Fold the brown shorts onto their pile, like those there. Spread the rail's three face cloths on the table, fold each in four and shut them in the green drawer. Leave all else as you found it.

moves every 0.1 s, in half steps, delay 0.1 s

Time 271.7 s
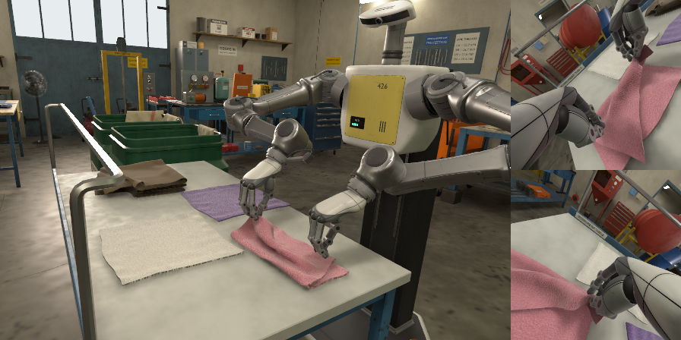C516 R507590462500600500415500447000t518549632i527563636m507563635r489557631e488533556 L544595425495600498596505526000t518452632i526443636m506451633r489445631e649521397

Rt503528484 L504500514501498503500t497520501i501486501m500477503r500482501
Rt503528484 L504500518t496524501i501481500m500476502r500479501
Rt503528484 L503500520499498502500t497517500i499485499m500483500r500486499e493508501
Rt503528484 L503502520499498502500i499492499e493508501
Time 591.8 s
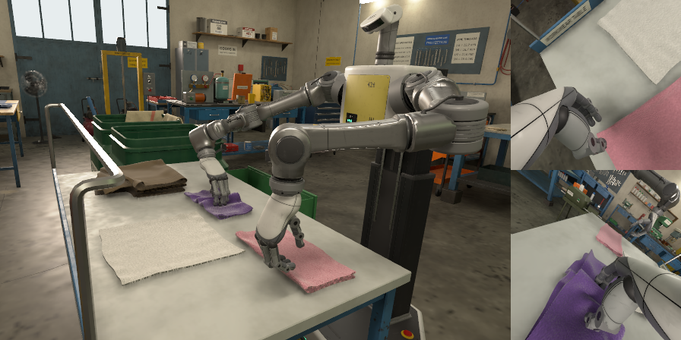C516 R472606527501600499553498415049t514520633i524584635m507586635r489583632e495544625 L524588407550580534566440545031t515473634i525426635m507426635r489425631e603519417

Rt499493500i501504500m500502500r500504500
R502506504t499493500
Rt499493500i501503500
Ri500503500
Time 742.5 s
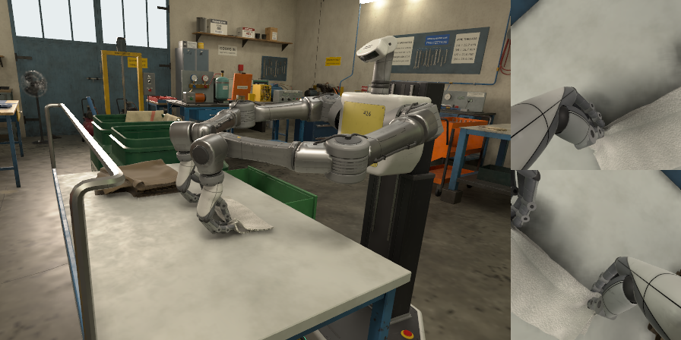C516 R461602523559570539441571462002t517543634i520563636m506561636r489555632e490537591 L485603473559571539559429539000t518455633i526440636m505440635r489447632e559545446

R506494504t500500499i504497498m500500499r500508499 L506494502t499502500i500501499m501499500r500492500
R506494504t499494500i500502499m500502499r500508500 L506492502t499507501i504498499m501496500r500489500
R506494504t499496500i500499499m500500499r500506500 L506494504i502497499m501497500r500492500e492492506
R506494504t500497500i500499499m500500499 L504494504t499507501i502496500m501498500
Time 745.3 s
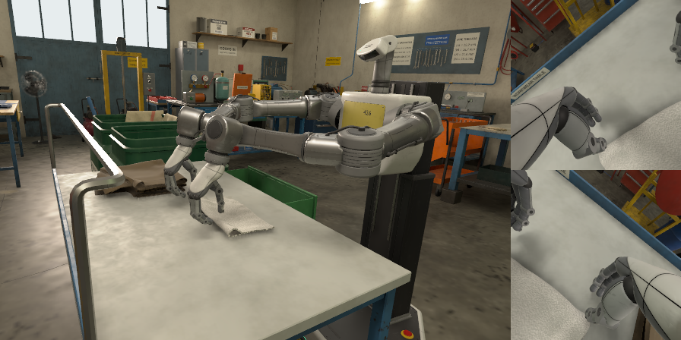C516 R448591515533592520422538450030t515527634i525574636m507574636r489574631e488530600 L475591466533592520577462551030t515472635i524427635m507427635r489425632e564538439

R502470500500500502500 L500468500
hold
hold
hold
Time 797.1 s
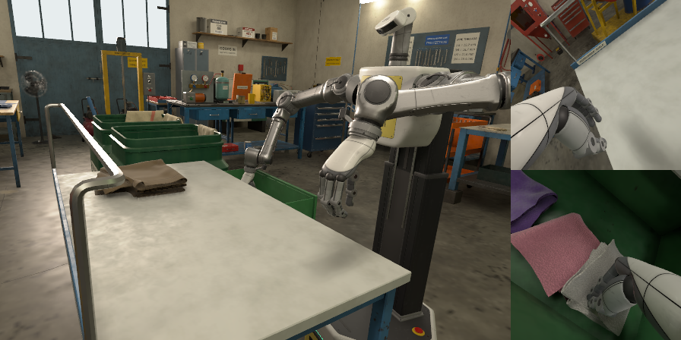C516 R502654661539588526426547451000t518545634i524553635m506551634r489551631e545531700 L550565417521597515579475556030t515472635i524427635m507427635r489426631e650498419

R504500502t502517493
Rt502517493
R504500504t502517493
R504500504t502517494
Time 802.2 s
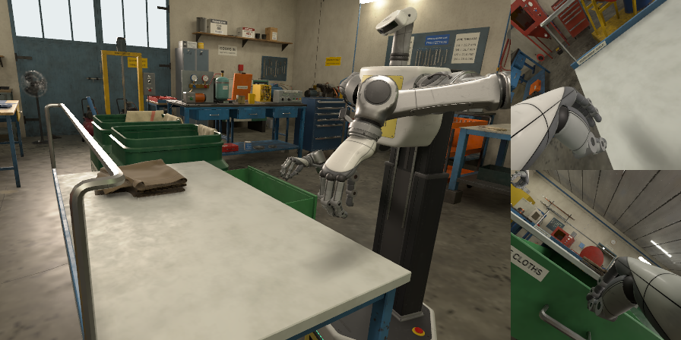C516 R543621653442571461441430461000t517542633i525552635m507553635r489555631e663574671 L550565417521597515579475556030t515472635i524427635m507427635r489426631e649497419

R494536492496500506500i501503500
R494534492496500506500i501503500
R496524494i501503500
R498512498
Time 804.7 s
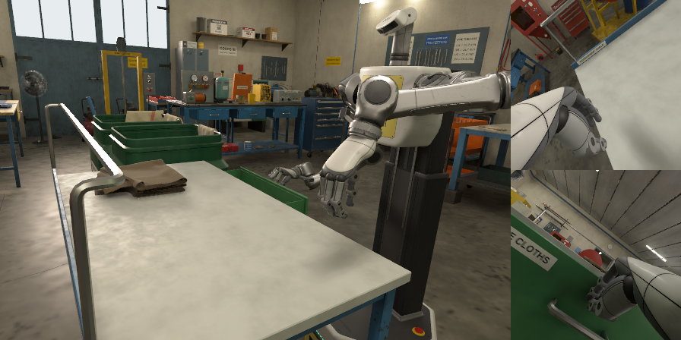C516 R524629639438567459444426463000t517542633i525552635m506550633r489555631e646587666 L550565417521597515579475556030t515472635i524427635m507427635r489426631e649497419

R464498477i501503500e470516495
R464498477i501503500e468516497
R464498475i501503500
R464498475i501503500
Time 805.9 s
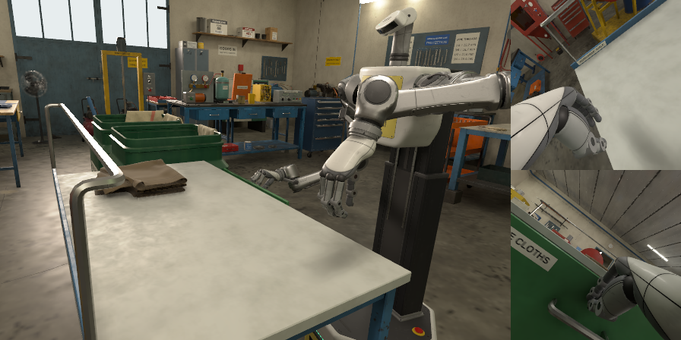C516 R503629625438567459444426463000t517542633i525553635m506550633r489555631e628595663 L550565417521597515579475556030t515472635i524427635m507427635r489426631e649497419

R474498480
R476498482
R478498482
R480498484
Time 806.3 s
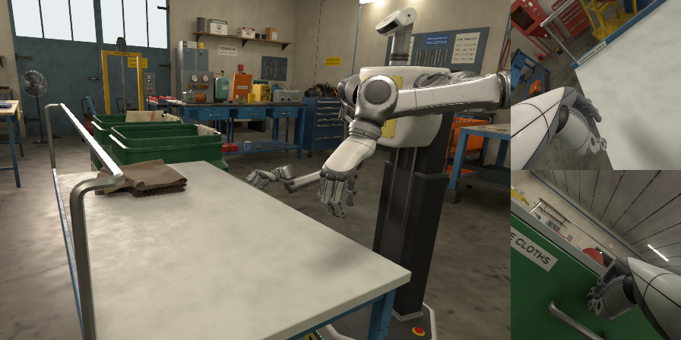C516 R498629622438567459444426463000t517542633i525552635m506550633r489555631e623597662 L550565417521597515579475556030t515472635i524427635m507427635r489426631e649497419

R482498486
R484500488
R486500490
R488498492
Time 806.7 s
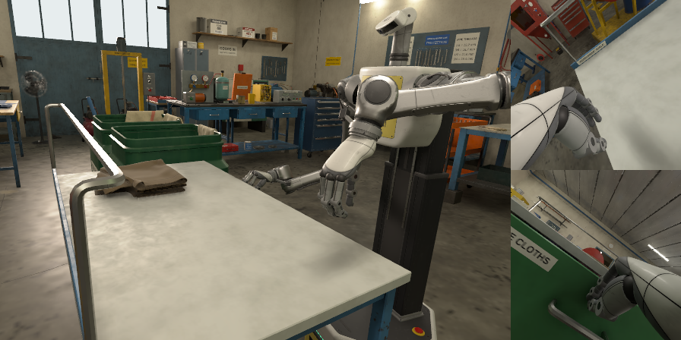C516 R494629619438567459444426463000t517542633i525552635m506550633r489555631e620597661 L550565417521597515579475556030t515472635i524427635m507427635r489426631e649497419

R492498492500498500500
R494498494
hold
hold
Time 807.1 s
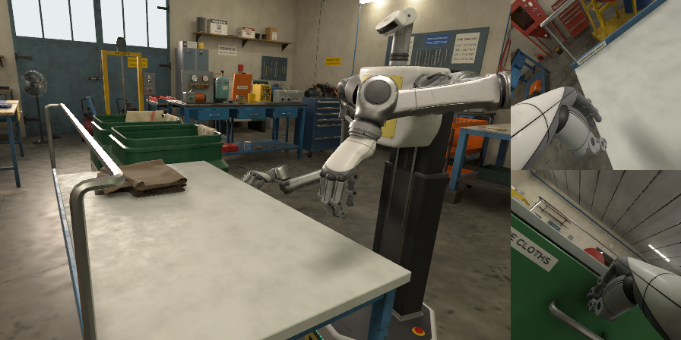C516 R493629618438567459445426463000t517542633i525552635m506550633r489555631e619598661 L550565417521597515579475556030t515472635i524427635m507427635r489426631e649497419

hold
R496500498
R492500496i501503500
R490500494
R492500494
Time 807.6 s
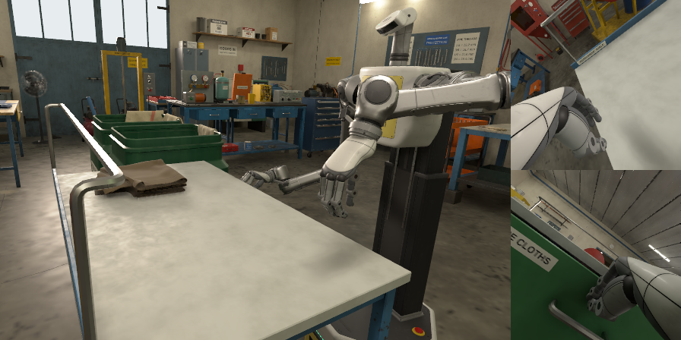C516 R492629617438567459445426463000t517542633i525552635m506550633r489555631e617598661 L551565417521597515579475556030t515472635i524427635m507427635r489426631e649497419

R492500496
R494500496
R494500496i500503500
R494500496
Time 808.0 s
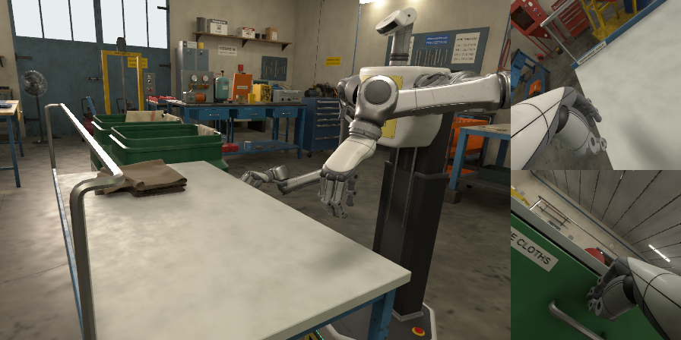C516 R490629617438567459445426463000t517542633i525552635m506550633r489555631e616598661 L551565417521597515579475556030t515472635i524427635m507427635r489426631e649497419

R492500494
R492500494i501503500
R492500494i501503500
R494500496i501503500
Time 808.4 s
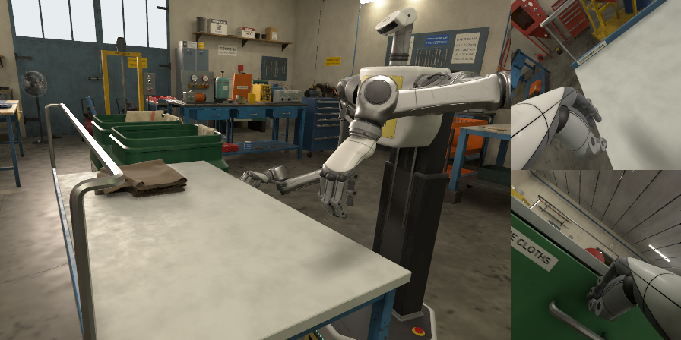C516 R489629616438567459445426463000t517542633i525552635m506551633r489555631e615598660 L550565417521597515579475556030t515472635i524427635m507427635r489426631e649497419

R494500496i501503500
R494500496i501503500
R494500494i501503500
R494500494
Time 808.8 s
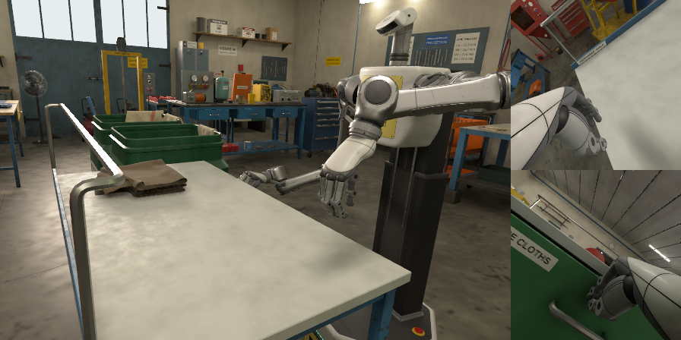C516 R488629615438567459445426463000t517542633i525552635m506550633r489555631e614599660 L550565417521597515579475556030t515472635i524427635m507427635r489426631e649497419

R492500494
R492500496
R494500496
R494500496
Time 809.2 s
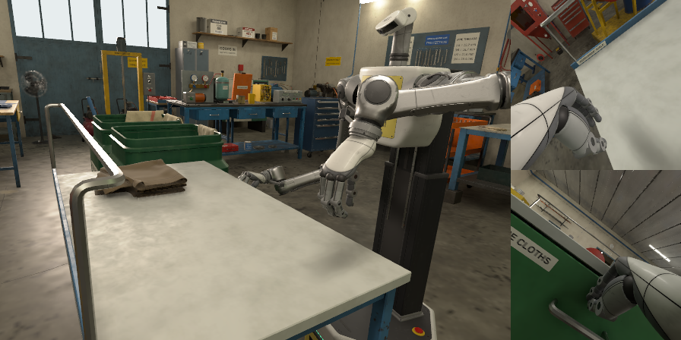C516 R487629614438567459445426463000t517542633i525552635m506551633r489555631e613599659 L550565417521597515579475556030t515472635i524427635m507427635r489426631e649497419

R494500494
R492500494
R492500494
R494500496
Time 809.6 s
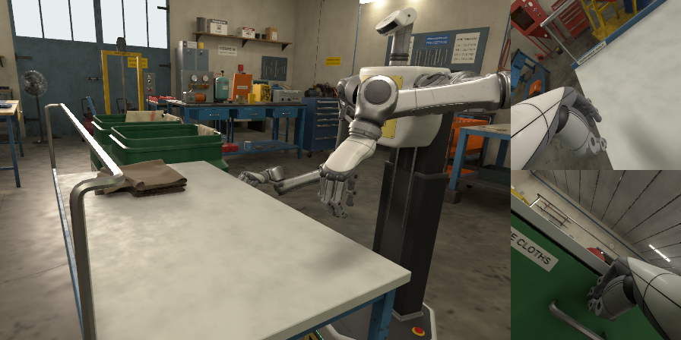C516 R485629613438567459445426463000t517542633i525552635m506550633r489555631e611599659 L550565417521597515579475556030t515472635i524427635m507427635r489426631e649497419

R494500496
R492500494
R490500494
R500500502500500500500
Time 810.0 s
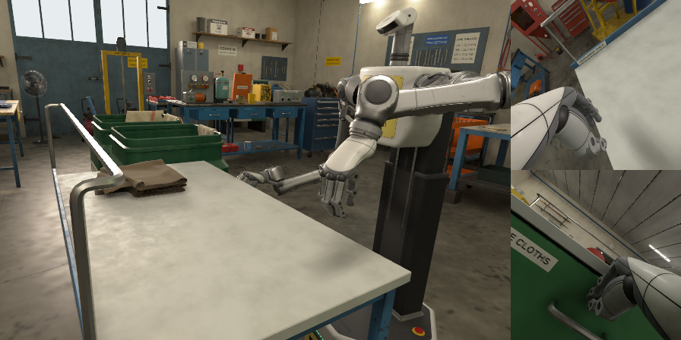C516 R485629613438567459445425463000t517541634i525551635m506548632r489554631e611599659 L551565417521597515579475556030t515472635i524427635m507427635r489426631e649497419

Rt501504499
R500500500
hold
hold
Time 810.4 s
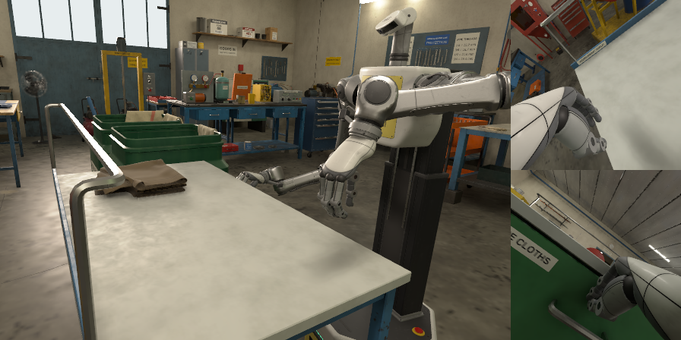C516 R485629613438567459445425463000t517542634i525552635m506550633r489555631e611599659 L550565417521597515579475556030t515472635i524427635m507427635r489426631e649497419

hold
R504500502
R510498506
R514498510
R518498514
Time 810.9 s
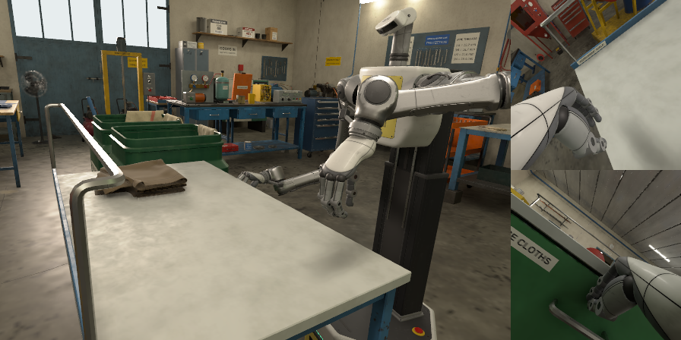C516 R486629614438567459445425463000t517542634i525552635m506552634r489555631e612599659 L550565417521597515579475556030t515472635i524427635m507427635r489426631e649497419

R522496516
R524494518
R526494520
R526494520i501506501m500501500r500501500
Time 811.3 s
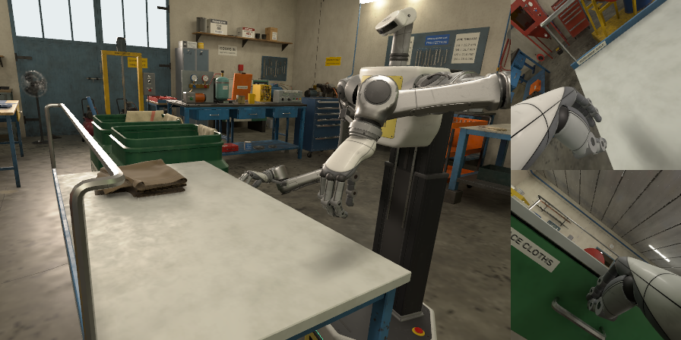C516 R491628617438567459445426463000t517542634i525552635m506553635r489555631e617597662 L551565417521597515579475556030t515472635i524427635m507427635r489426631e649497419

R528492521t499493501i503514503m500510502r500510502
R530490521t496476501i504531504m500521502r500525502
R532490523t494465500i501540501m500533501r500534500
R534488523t495471499i500530499m500531499r500525499
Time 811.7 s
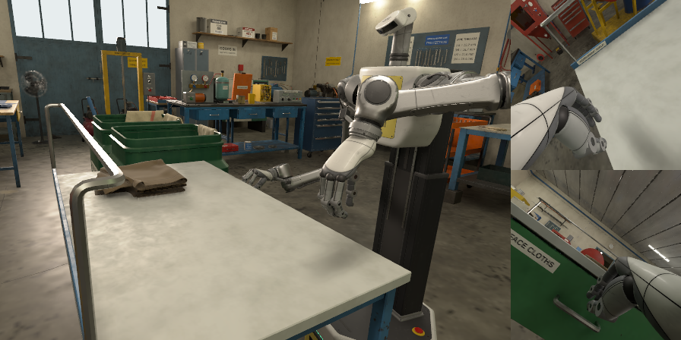C516 R497627621438567459445426463023t515529635i528569639m506567636r489571633e624595665 L550565417521597515579475556030t515472635i524427635m507427635r489426631e649497419

R534488523i498517496
R534486523t499495499i498506497r500507499
R532486523t500499500
R532486523500500498500
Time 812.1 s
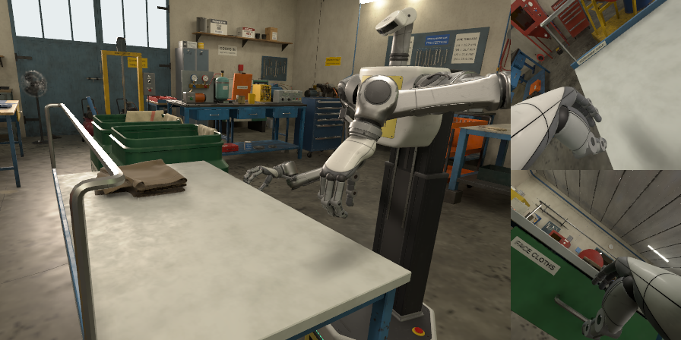C516 R504624626438567459445426463070t512507633i526594636m506593635r489592632e631592668 L550565417521597515579475556030t515472635i524427635m507427635r489426631e649497419

R530486521
R530486521t500501500
R528486521498500500500i500499500
R526484520
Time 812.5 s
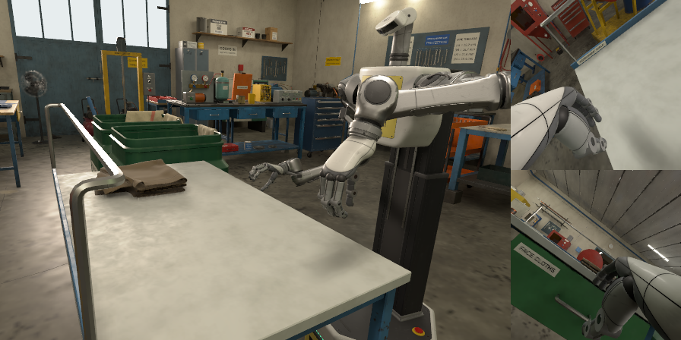C516 R510622630439568459444426462071t511507634i525594635m506594635r489594631e635589671 L550565417521597515579475556030t515472635i524427635m507427635r489426631e649497419

R524486516
R520488514
R518490514
R514492512
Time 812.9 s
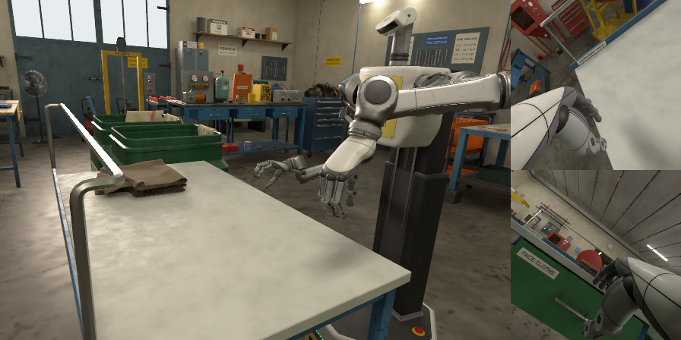C516 R515618633439567459444426463070t512507634i525594635m506594635r489594631e641586673 L550565417521597515579475556030t515472635i524427635m507427635r489426631e649497419

R510496508
hold
hold
hold
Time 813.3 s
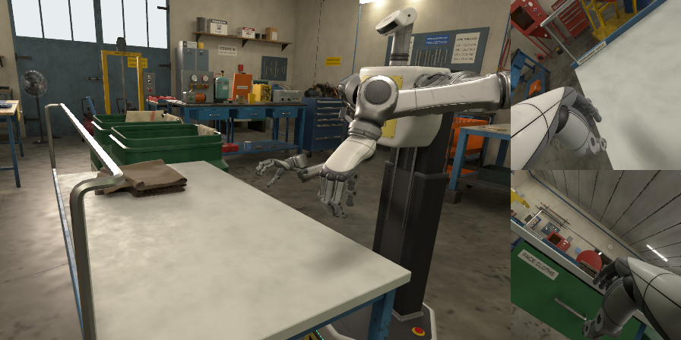C516 R517618634439567459444426463070t512507634i525594635m506594635r489594631e642585673 L550565417521597515579475556030t515472635i524427635m507427635r489426631e649497419

hold
hold
R500500502
hold
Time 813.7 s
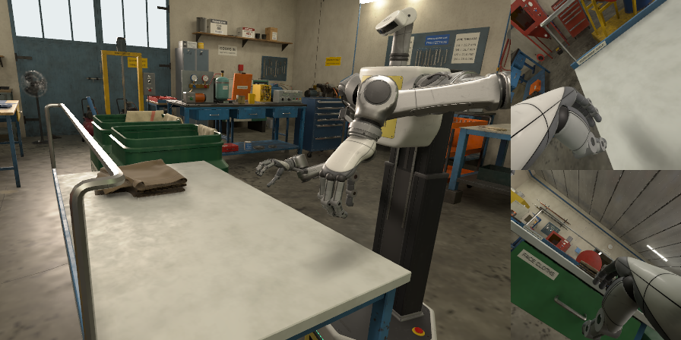C516 R516618634439567459444426463070t512507634i525594635m506594635r489594631e642585673 L550565417521597515579475556030t515472635i524427635m507427635r489426631e649497419

hold
hold
hold
hold
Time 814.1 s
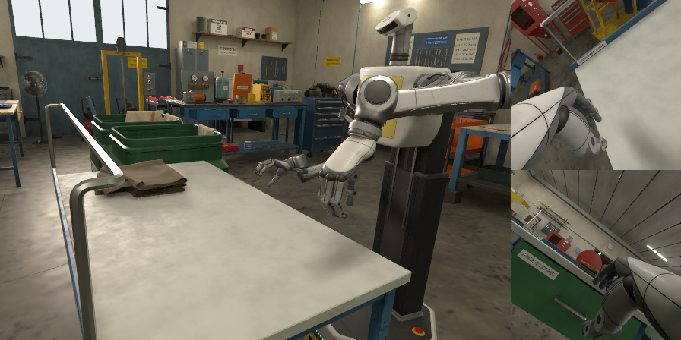C516 R516618634439567459444426463070t512507634i525594635m506594635r489594631e642585673 L550565417521597515579475556030t515472635i524427635m507427635r489426631e649497419

done
